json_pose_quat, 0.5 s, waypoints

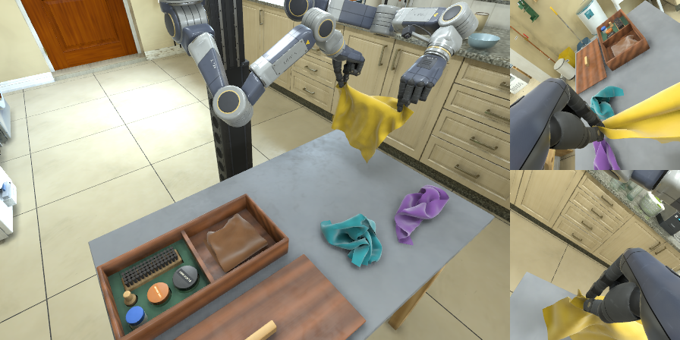R 360 179 274, 1 14 -99, 7 99 14, 0, tips 14 37 126, 17 51 125, 6 45 63, -10 43 56, -22 42 51. L 571 181 273, 2 -14 -99, -17 98 -14, 0, tips 10 -40 126, 17 -48 125, 7 -45 63, -10 -43 56, -22 -42 51. Base. Camera 954 -519 654, -65 39 -65, 53 85 -3
{"right": {"position": [0.360, 0.179, 0.274], "rotation": [0.001, 0.036, 0.997, 0.069], "gripper": 0.000, "thumb": [0.014, 0.037, 0.126], "index": [0.017, 0.051, 0.125], "middle": [0.006, 0.045, 0.063], "ring": [-0.010, 0.043, 0.056], "little": [-0.022, 0.042, 0.051]}, "left": {"position": [0.571, 0.181, 0.273], "rotation": [0.005, -0.085, 0.994, -0.070], "gripper": 0.000, "thumb": [0.010, -0.040, 0.126], "index": [0.017, -0.048, 0.125], "middle": [0.007, -0.045, 0.063], "ring": [-0.010, -0.043, 0.056], "little": [-0.022, -0.042, 0.051]}, "base": [0.000, 0.000, 0.000]}

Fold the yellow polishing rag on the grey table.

{"right": {"position": [0.360, 0.179, 0.273], "rotation": [0.000, 0.035, 0.997, 0.069], "thumb": [0.017, 0.061, 0.116], "index": [0.020, 0.033, 0.117], "middle": [0.006, 0.044, 0.063], "little": [-0.021, 0.041, 0.052]}, "left": {"position": [0.572, 0.180, 0.272], "rotation": [0.006, -0.087, 0.994, -0.070], "thumb": [0.017, -0.064, 0.117], "index": [0.021, -0.030, 0.116]}}
